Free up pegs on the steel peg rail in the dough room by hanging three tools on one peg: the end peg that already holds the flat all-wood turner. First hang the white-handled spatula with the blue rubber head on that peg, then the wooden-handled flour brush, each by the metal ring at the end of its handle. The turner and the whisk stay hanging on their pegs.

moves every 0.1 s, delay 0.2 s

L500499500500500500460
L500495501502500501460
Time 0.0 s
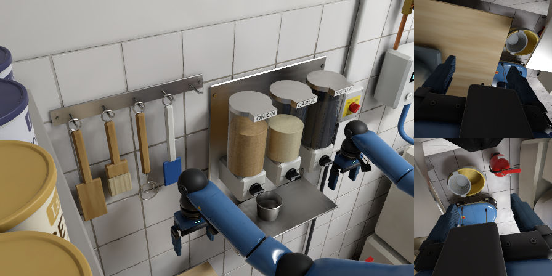C536 R627740512500600500587500549094e667690443 L493721425500600500587500549094e551685376

L499488502506500503460
L498479503510500505500
L497470504513500507470
L497466504515500509500
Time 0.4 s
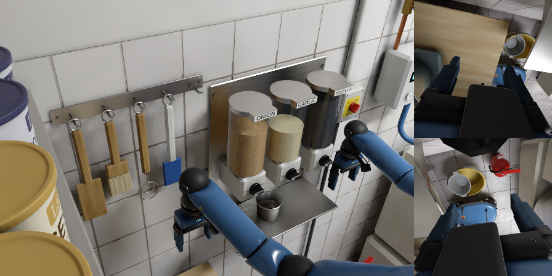C536 R627740512500600500587500549094e667689443 L493717426497600506587500549073e552687375

L496465505516500509500
L496464506516500509500
L496463506516500509500
L495464505516500509500
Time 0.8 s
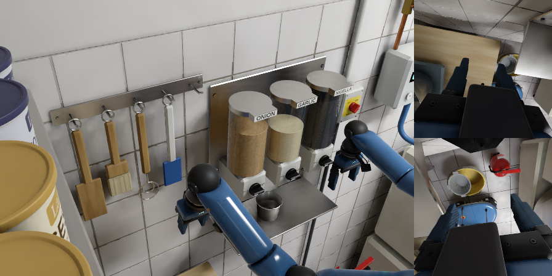C536 R627740512500600500587500549094e667689443 L491702428483594529587500549050e553691371

L496464505516500508500
L496462505517500509500
L496462505517500509500
L497462504516500509500
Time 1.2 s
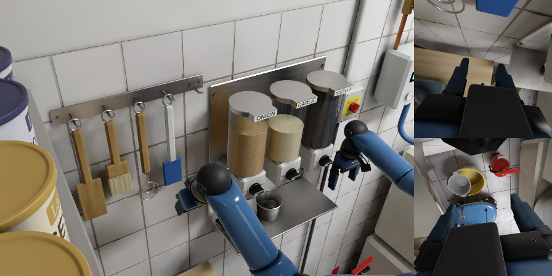C536 R627740512500600500587500549094e667689443 L490688431473583548587500549050e553693368

L497462505516500509500
L497462505517500509500
L497462504517500509500
L497461503516500509500
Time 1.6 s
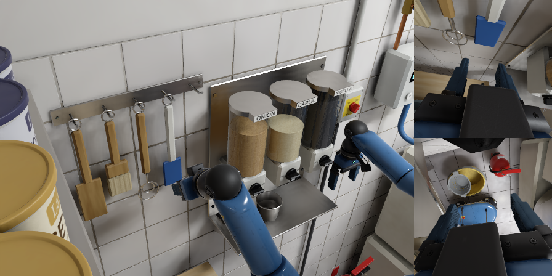C536 R627740512500600500587500549094e667689443 L488669433461561569587500550050e553695365

L497460503516500509500
L497461503517500509500
L497461503517500509500
L498461503516500509500
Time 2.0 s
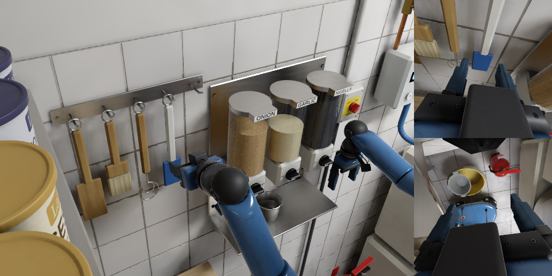C536 R627740512500600500587500549094e667689443 L486654434455540580587500550050e552695363

L498461502516500510500
L498466501514500508500
L499475501511500506500
L500485501507500504500
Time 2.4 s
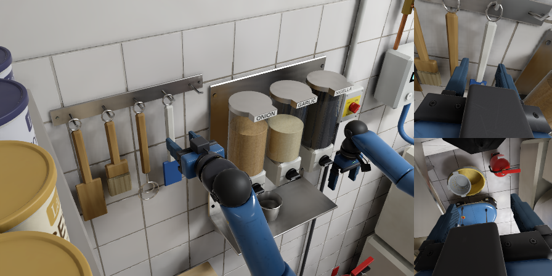C536 R627740512500600500587500549094e667689443 L485635436451509586587500550050e552696362

L500494500
hold
hold
L500500501
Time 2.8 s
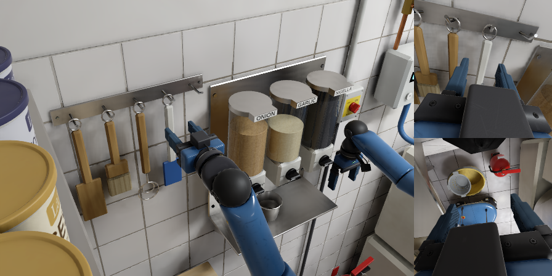C536 R627740512500600500587500549094e667689443 L485629436450500587587500550050e552695362

L498499506
L496498513
L492498521
L489499526
L489499524
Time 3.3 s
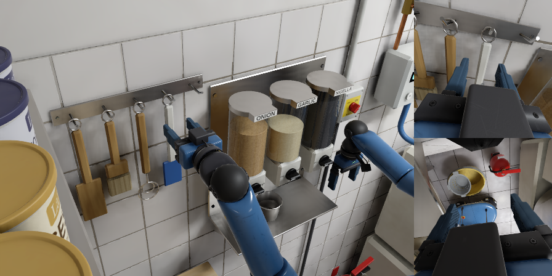C536 R627740512500600500587500549094e667689443 L484628439450500587587500550050e551694364

L490500518500500500460
L493499513500500500460
L495499509500500500460
L497499504500500500460
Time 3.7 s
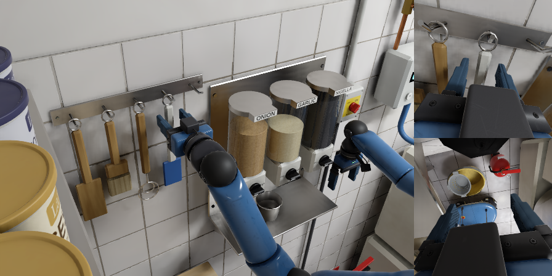C536 R627740512500600500587500549094e667689443 L478628450451500587587500549050e550690369

L500499500500500500470
hold
hold
hold
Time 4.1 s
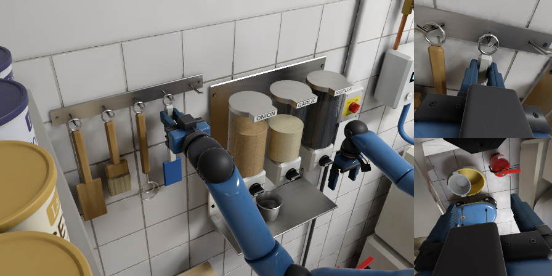C536 R627740512500600500587500549094e667689443 L478628452451500587587500549021e549688370

hold
L502495497
L504491493
L507491486
L511494480
L513494475
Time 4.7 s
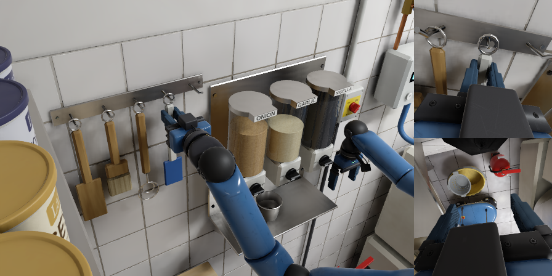C536 R627740512500600500587500549094e667689443 L478627451451500587587500549021e549688370

L509494472
L491497471
L472498472
L459499472
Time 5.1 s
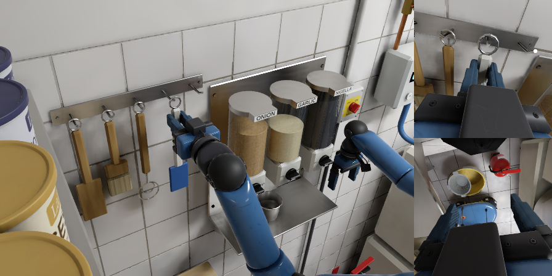C536 R627740512500600500587500549094e667689443 L483624440451500587587500549021e549691365

L454500473
L453500474
L454500474
L456499474
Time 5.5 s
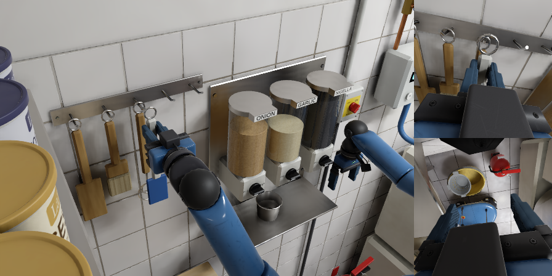C536 R627740512500600500587500549094e667689443 L470624429451500587587500549021e541687357

L457499474
L461499477
L468499482
L477499491
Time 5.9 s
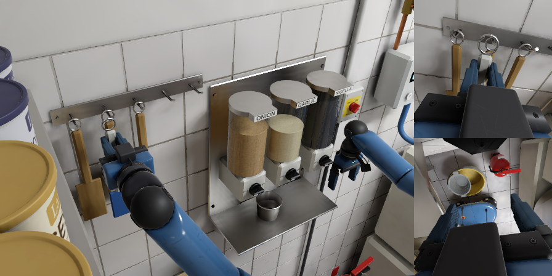C536 R627740512500600500587500549094e667689443 L447624416451500587587500549021e532678349

L485499499
L494499502
L499499501
L501500500
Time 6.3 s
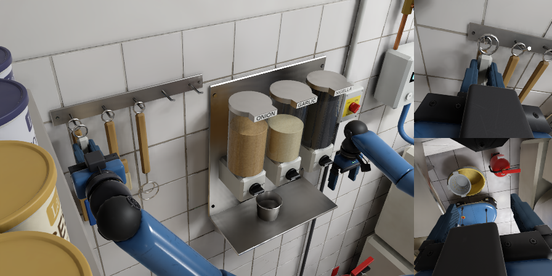C536 R627740512500600500587500549094e667689443 L436624411451500587587500549021e527671346

hold
R500499499
hold
L499500503
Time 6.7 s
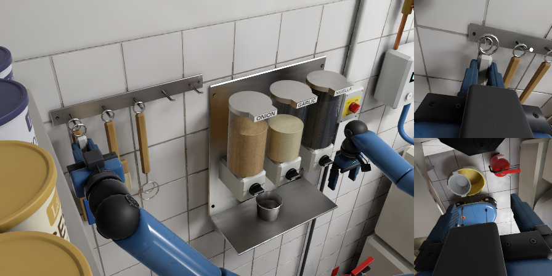C536 R627740512500600500587500549094e667689443 L435624412451500587587500549021e527670346

L496500508
L494501512
L493503513
L494504513
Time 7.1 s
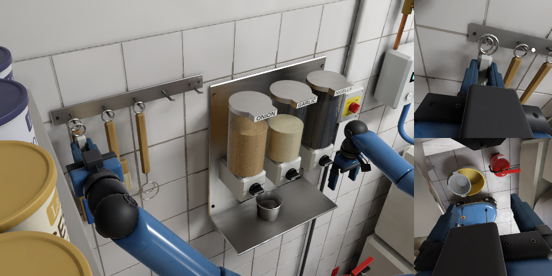C536 R627740512500600500587500549094e667690443 L434624413451500587587500549021e527669347

L494504511
L495503509
L496501508
L496500507
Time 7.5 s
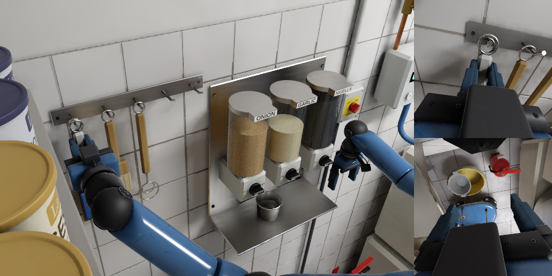C536 R627740512500600500587500549094e667690443 L431626419451500587587500549021e526666350

L496501507
L497502506
L498504505
L499504502
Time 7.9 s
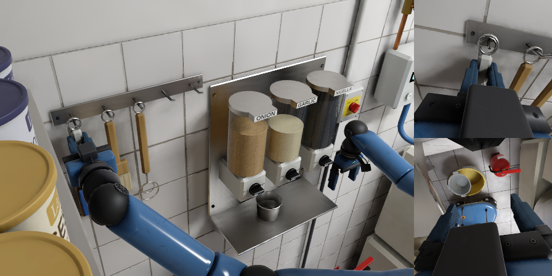C536 R627740512500600500587500549094e667690443 L429627423451500587587500549021e526664352

hold
hold
hold
hold
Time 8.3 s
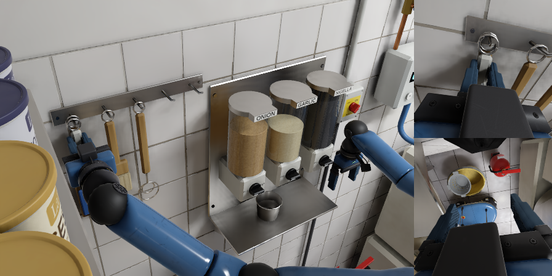C536 R627740512500600500587500549094e667690443 L428628424451500587587500549021e526663352

hold
hold
hold
L501500499500500500529
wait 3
L500499500
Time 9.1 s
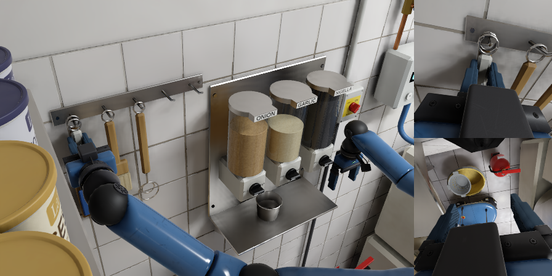C536 R627740512500600500587500549094e667690443 L429628424451500587587500549021e526664352

hold
L500499500
hold
L502499497
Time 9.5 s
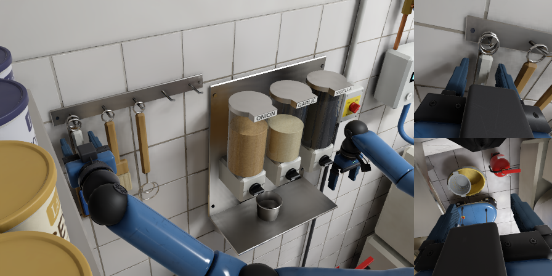C536 R627740512500600500587500549094e667690443 L428628424451500587587500549050e526664352

L505499492
L509500484
L514500476
L523499478
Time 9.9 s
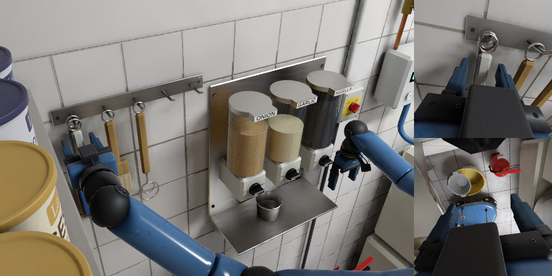C536 R627740512500600500587500549094e667690443 L430628422451500587587500549050e526665352

L533499488
L537500500
L536500510
L529500514
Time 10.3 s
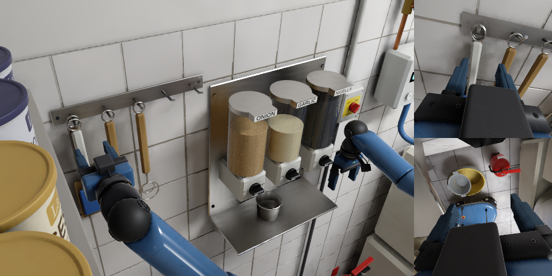C536 R627740512500600500587500549094e667690443 L441628414450500587587500550050e530676348

L520500511
L511500506
L504500501
R500499499
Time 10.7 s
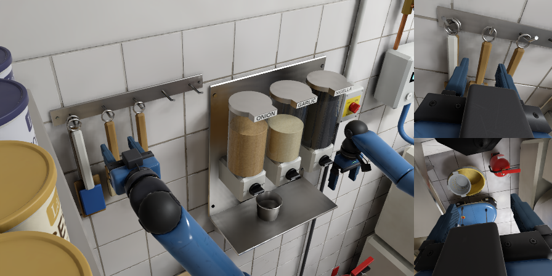C536 R627740512500600500587500549094e667690443 L452628419451500587587500549050e536683350

hold
hold
hold
hold
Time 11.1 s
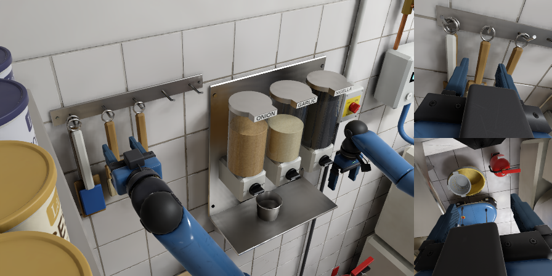C536 R627740512500600500587500549094e667690443 L453628419451500587587500549050e536684351

L501499501
hold
L500499500
hold
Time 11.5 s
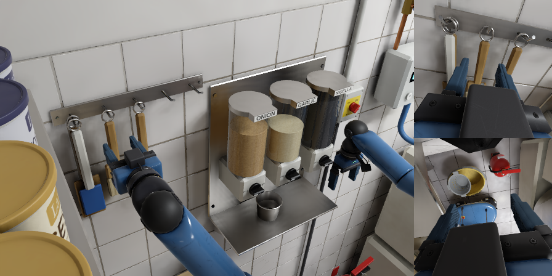C536 R627740512500600500587500549094e667690443 L453628420451500587587500549050e536684351

hold
L498500505
L494500512
L490499519
L488500523
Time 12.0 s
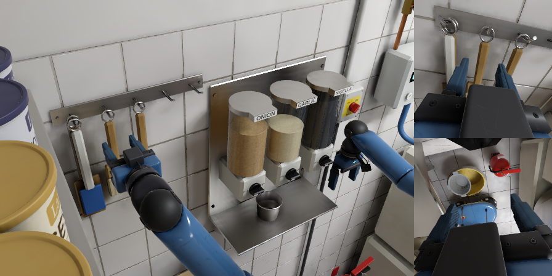C536 R627740512500600500587500549094e667690443 L452628421451500587587500549050e536683351

L489500521
L491500516500500500460
L494499512500500500460
L496499508500499500460
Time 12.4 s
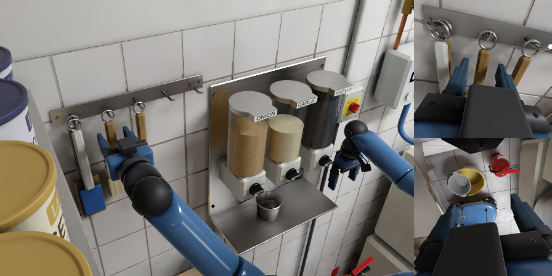C536 R627740512500600500587500549094e667690443 L447628429451500587587500549050e534678356

L498499504500499500460
L500499501500500500466
L500500500
hold
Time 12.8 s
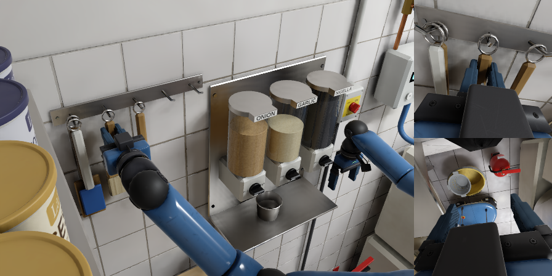C536 R627740512500600500587500549094e667690443 L445628433450500587587500550021e534676358

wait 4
L500500499
hold
hold
L500500499
hold
hold
L502496497
L504492493
L507491487
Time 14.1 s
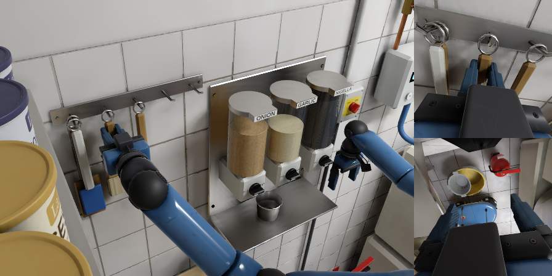C536 R627740512500600500587500549094e667690443 L445628433451501587587500549021e533675358

L510493481
L512494477
L511493475
L496495473
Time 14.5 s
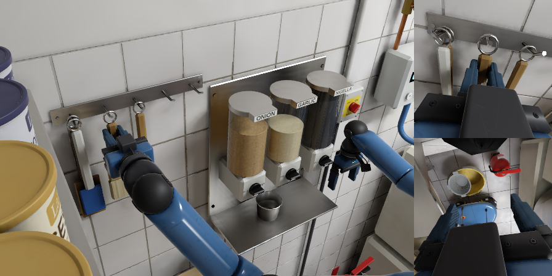C536 R627740512500600500587500549094e667690443 L448625427450501587587500550021e534677356

L479498472
L471500475
L470500481
L477499491
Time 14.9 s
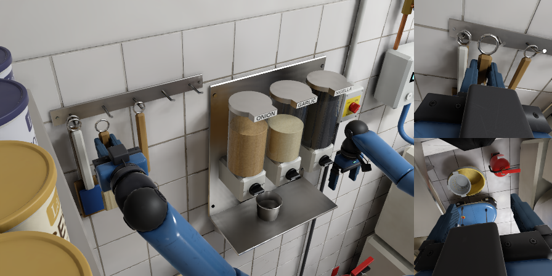C536 R628740512500600500587500549094e667690443 L446624416451500587587500549021e532677349

L486499499
L495499502
hold
L501499500
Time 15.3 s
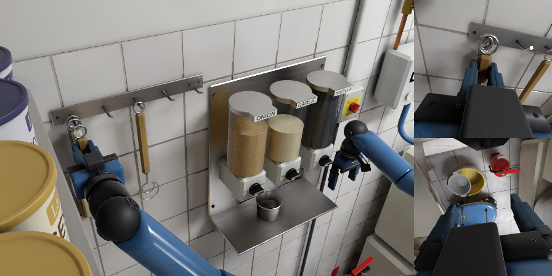C536 R627740512500600500587500549094e667690443 L435624412451500587587500549021e527671346

hold
hold
L500500500
L499500503
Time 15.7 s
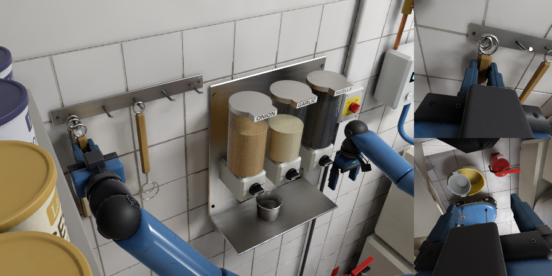C536 R627740512500600500587500549094e667690443 L435624412451500587587500549021e527671346

L496499509
L494500513
L493503514
L493505513
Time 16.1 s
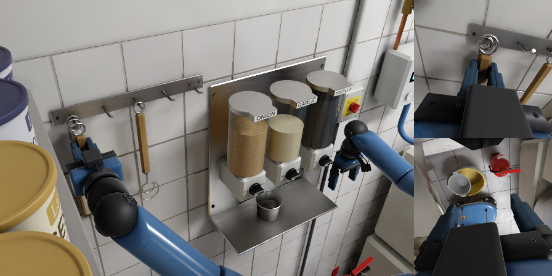C536 R627740512500600500587500549094e667690443 L434624414451500587587500549021e527670347

L494506510
L496505507
L498505504
L499504501
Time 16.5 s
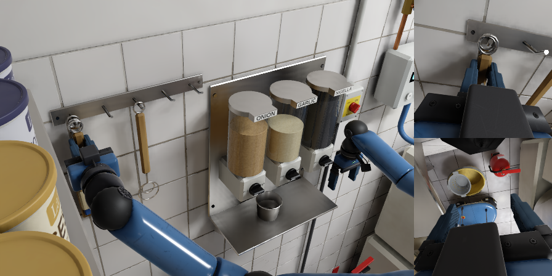C536 R627740512500600500587500549094e667690443 L431627420451501587587500549021e526667350

hold
hold
L501500499500500500529
hold
hold
